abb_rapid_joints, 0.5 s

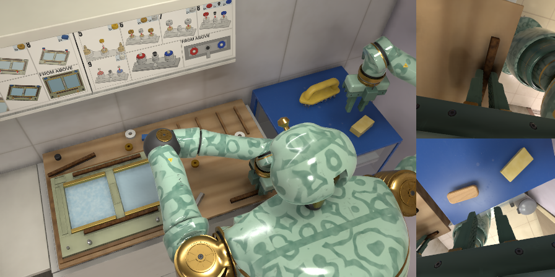R joints 131 76 -101 118 -121 130 11, 399 -367 1059, 0 0 -100, -25 -97 0, 28. L joints 102 3 -103 114 -122 93 -7, 327 -42 877, 0 0 -100, -100 -1 0, 11. Torso joints 267. Base. Camera -158 325 1938, 55 -21 -81, -35 -94 1
T_ROB_R: MoveAbsJ [131.3,76.0,-100.5,118.4,-121.2,129.9,11.1], vmax, fine, tool0;
T_ROB_R: g_MoveTo 28.3;
T_ROB_L: MoveAbsJ [102.0,3.3,-102.5,114.0,-121.9,93.5,-6.7], vmax, fine, tool0;
T_ROB_L: g_MoveTo 10.7;
Set_torso [266.9];
Set_base [0.0,0.0,0.0];

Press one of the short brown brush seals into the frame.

T_ROB_L: MoveAbsJ [106.3,4.4,-98.6,115.4,-117.7,96.3,-9.1], vmax, fine, tool0;
T_ROB_L: g_MoveTo 0.0;
